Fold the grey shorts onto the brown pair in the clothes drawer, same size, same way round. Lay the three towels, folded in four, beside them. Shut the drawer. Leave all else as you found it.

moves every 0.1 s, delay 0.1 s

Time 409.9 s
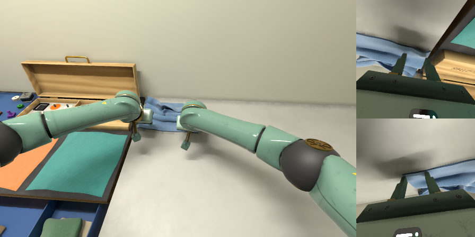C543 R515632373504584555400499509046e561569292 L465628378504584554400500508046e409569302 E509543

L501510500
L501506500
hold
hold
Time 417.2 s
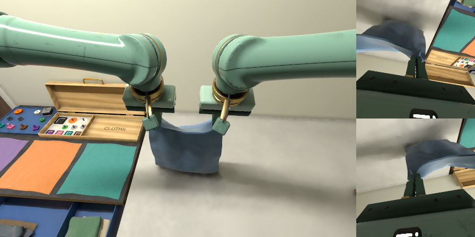C544 R528583331502595530400500508004e593517288 L487583335503595530400500508004e414520308 E509543

R503485475495501500500 L503486475496500501500
R503487473495500500500 L504488473496500501500
R504489472495500500500 L504489472495500500500
R504491470495500500500 L504491470494500500500
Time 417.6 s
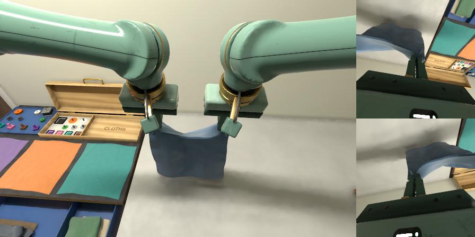C543 R530577320502597524400500509004e596511284 L488577324502597524400500508004e416514307 E509543

R504493467495500500500 L504493467495500501500
R505494464495500500500 L505494465495500501500
R505496462494500500500 L505496463495500501500
R504498464495500500500 L504498463495501501500
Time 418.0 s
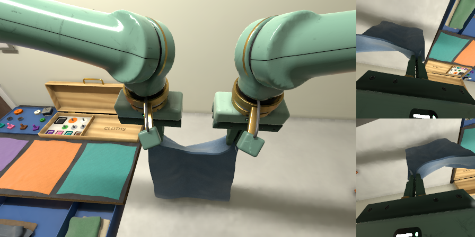C543 R532575306502599517400500509004e600507280 L490575309501599517400500508004e419508306 E509543

R503499476497500500500 L502499476
R501499491498500500500
hold
hold
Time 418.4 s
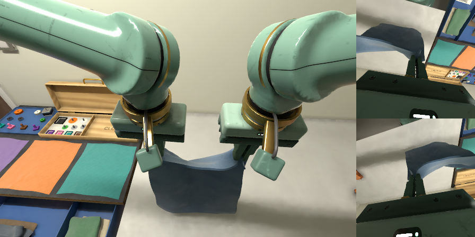C543 R532574300501599514400500509004e601505278 L491575303501599514400499509004e420506305 E509543

L500499500
hold
hold
R500500499
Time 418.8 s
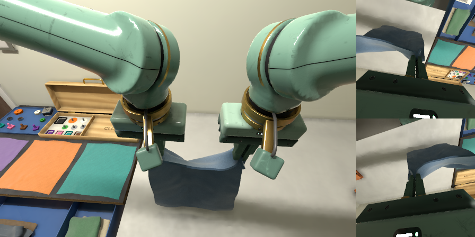C543 R532574300502599514400500508004e601505278 L491575303501599514400499509004e420506305 E509543

hold
hold
hold
hold
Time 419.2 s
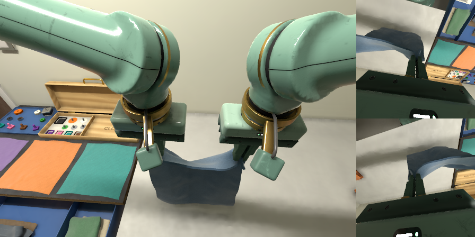C543 R532575299502599514400500508004e601505278 L491575303501599514400499509004e420506305 E509543

hold
hold
hold
hold
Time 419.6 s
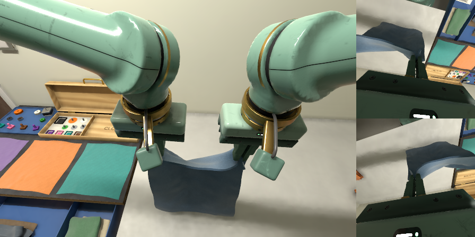C544 R532575300502599514400500508004e601505278 L491575303501599514400499509004e420506305 E509543

hold
hold
hold
hold
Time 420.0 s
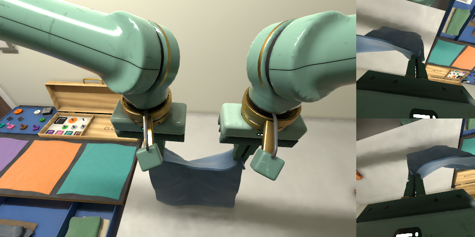C544 R532575300502599514400500508004e601505278 L491575303501599514400499509004e420506305 E509543

hold
hold
hold
hold
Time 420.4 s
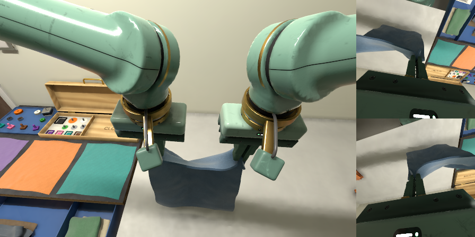C544 R532575300502599514400500508004e601505278 L491575303501599514400499509004e420506305 E509543

hold
hold
R501510498 L500511498
R502521496e502515507 L499521496e501515509
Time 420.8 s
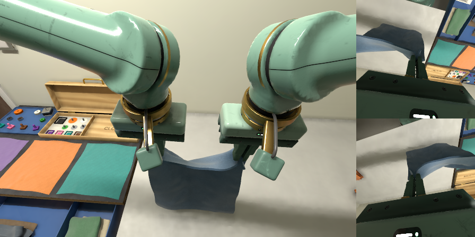C543 R533578299502599514400501509004e602506279 L491578303501599514400499509004e421507306 E509543

R501526495 L498525495
R501525497 L498525497
R501522505501500500500 L499522505
R502519513 L500519514501500499500
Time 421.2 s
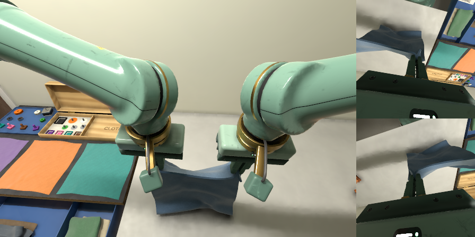C543 R533587299502599514400500509004e602514282 L490587303501599514400499509004e422515309 E509543

R502518519502500500500 L501518519502500499500
R502517520 L502518520502500500500
R502517519502500500500 L502517519502500500500
R503517520502500500500 L502517519502500500500
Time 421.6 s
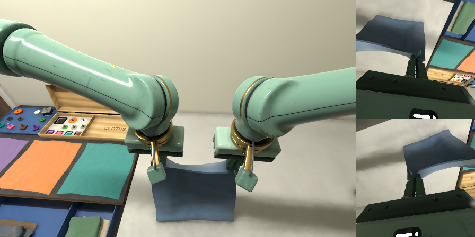C544 R534595307502599516400500509004e602521285 L491596311501599516400500509004e422522312 E509543

R503517520502500500500 L501518520502500500500
R502518521502500500500 L501518521502500500500
R502518521502500499500 L502517521502500500500
R502518521502500499500 L502518522502500499500
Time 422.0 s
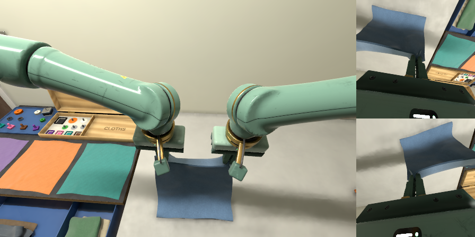C544 R535603317502598518400500509004e600528287 L492604321501598518400499509004e422529313 E509543

R502517522502500500500 L502518522502500499500
R502517523502500500500 L501518522502500500500
R502517523503500500500 L502517522502500500500
R503518522 L502517523502500500500
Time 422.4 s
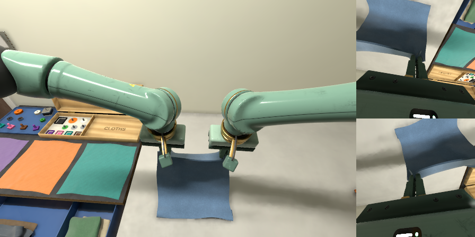C544 R536611327502598521400500509004e599534290 L493612330501598520400500509004e423536314 E509543

R503518523502500500500 L502518523503500500500
R503518524502500500500 L502518524
R502517524502500500500 L502518524502500499500
R502517524502500500500 L502518524502500499500
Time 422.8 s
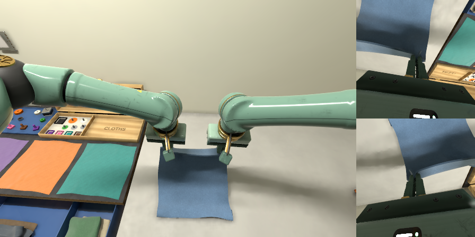C544 R537620337502597522400500509004e596542291 L493620341502597523400500508004e426543315 E509543

R502517525503500500500 L502518525503500500500
R503518526 L502517526
R503518526502500500500 L502517526502500500500
R503518527502500499500 L503518526
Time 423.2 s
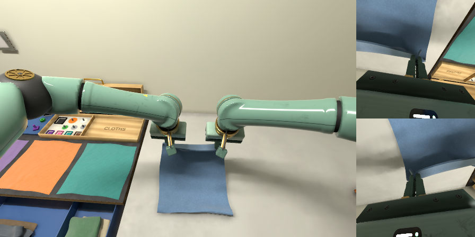C544 R538628348502597525400500509004e591549293 L494628352502597525400499508004e430550316 E509543

R503517527503500499500 L502518527502500499500
R502516525 L502516525503501499500
R501509515 L501509515
R501502505 L500502505501500500500
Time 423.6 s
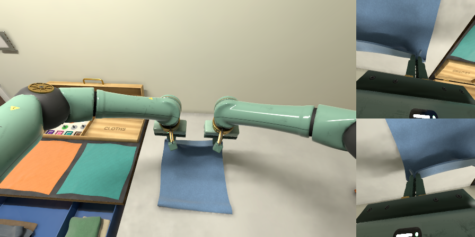C544 R538635358503596527400500509004e584555294 L495635362503596527400500509004e434555315 E509543

hold
hold
L500499500
hold
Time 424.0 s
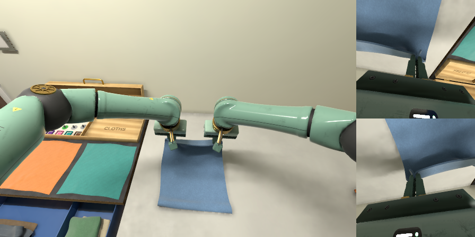C544 R539635358503596527400500509004e585555294 L495635362503596528400500509004e434556315 E509543

hold
R501499506503500500500 L500499506503500500500
R501499513505500499500 L501500513505500500500
R501500516506500499500 L501501516506500500500
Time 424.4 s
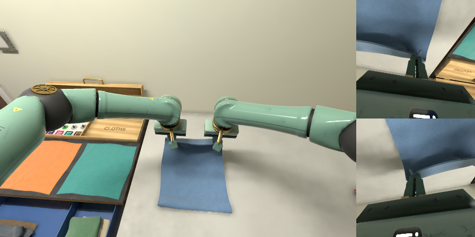C543 R539635361503595530400500508004e584556295 L496635365503595531400500509004e435556315 E509543

R502500516506500499500 L501500516506500500500
R502500515506500499500 L502500515506500500500
R502499515507500500500 L502500515506500499500
R502500516507500500500 L501500515507500499500
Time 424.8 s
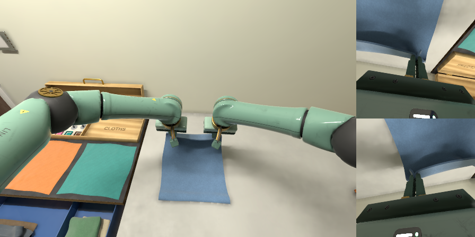C544 R540635368503592540400500508004e582558295 L496635373503592540400500509004e438558315 E509543

R501500514506500499500 L501500514506500500500
R501500509 L500500508504500500500
L500499503
hold
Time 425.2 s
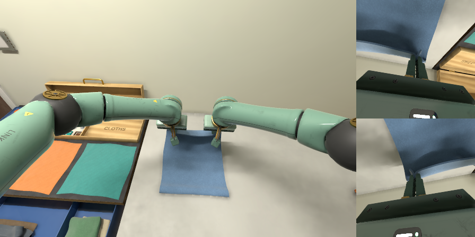C544 R540635372504590543400500508004e580559295 L496635376504590544400500509004e438559315 E509543

hold
hold
hold
R499485486499501500500 L499485486499500501500
R497471473497501500500 L497471472497500501500
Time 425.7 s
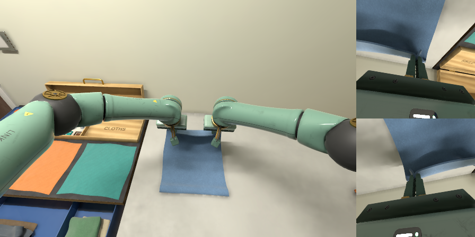C544 R540633369504590543400500509004e582557294 L497633373504590543400500509004e437557315 E509543

R497465467496500500500e523471497 L496465467496500500500
R497467467496500500500 L497467467496500500500
R497469468496500500500 L497469469496500501500e486474500
R497470469496500500500 L497471470495500501500e489474500
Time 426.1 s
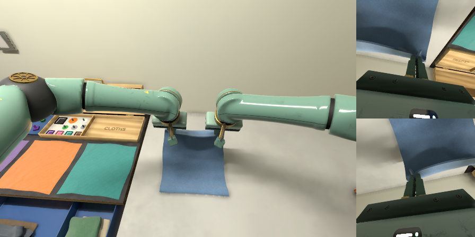C544 R538619356503592539400500509004e592545293 L495619360504592539400500509004e428546316 E509543

R498471469496500500500 L497471470495500501500
R497472469496500500500 L497471470496500501500
R497472470495500500500 L497472470496500501500
R497473471495500500500 L497473470496500501500
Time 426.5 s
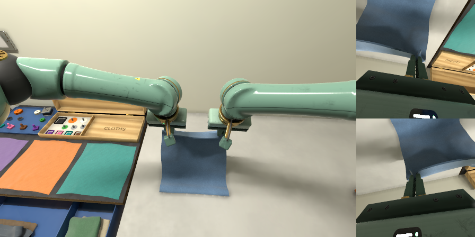C543 R537606343503594534400500509004e597536290 L494607347503594534400500509004e424536315 E509543

R497474471496500500500 L497474471496500501500
R497476471496500500500 L497476471496499501500
R497477471496500500500 L497477472496499501500
R497478472496500500500 L497477473496500501500
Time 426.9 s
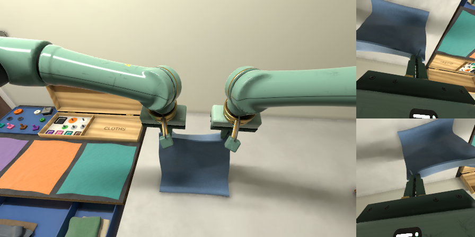C544 R536596331502596529400500509004e600527287 L493596335502596529400500508004e421527313 E509543

R498479473495500500500 L498478473496500501500
R498479473495500500500 L498479473496500501500
R497480473496500500500 L498481473496500501500
R497482474496500500500 L498482474496500500500
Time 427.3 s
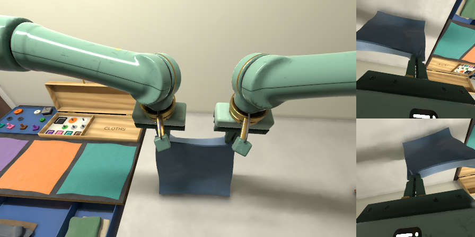C544 R535587320502597524400500509004e602519284 L492587323502597524400500509004e420519310 E509543

R497483474496500500500 L497483475496500500500
R497483474496500500500 L497483475495500501500
R498485475496500500500 L498484475496500501500
R498486476496500500500 L498486476496500501500
